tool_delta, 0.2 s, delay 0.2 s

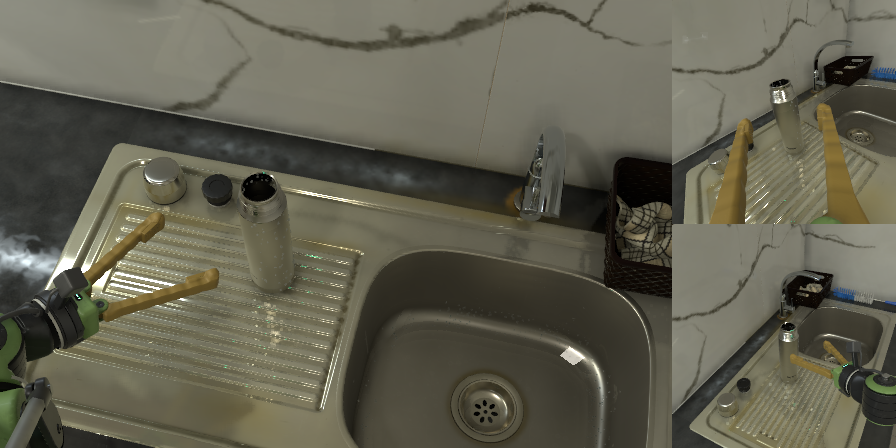R -204 887 537, 71 25 66, 68 0 -73, 96. Camera 1103, -1 84 54, 100 2 0

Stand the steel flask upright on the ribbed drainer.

done
